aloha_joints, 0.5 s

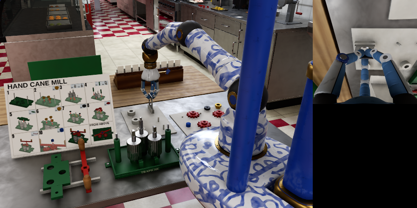R joints 8 63 5 53 -6 63 -138, 679 -62 95, 0 -1 -100, -70 71 0, 4, tips 0 -9 147, 8 4 148, -11 6 148. Torso joints 581. Base. Camera -417 630 689, 75 -49 -44, -55 -83 -1
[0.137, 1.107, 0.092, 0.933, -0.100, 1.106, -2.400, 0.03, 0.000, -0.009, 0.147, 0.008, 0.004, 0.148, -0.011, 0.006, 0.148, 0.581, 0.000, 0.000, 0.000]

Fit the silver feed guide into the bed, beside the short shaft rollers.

[0.137, 1.088, 0.094, 0.934, -0.100, 1.123, -2.400, 0.21, 0.000, 0.016, 0.130, -0.024, -0.014, 0.120, 0.023, -0.013, 0.120, 0.581, 0.000, 0.000, 0.000]
